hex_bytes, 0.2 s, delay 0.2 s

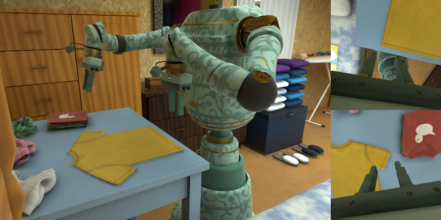R -307 199 940, -22 97 -13, -50 0 87, 40. L 32 236 761, 0 100 -1, -50 1 87, 40. Base. Camera 1204, 0 30 95, 100 1 0

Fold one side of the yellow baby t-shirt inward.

7FF80B802800800800A2D800800800800800800A2D800800800
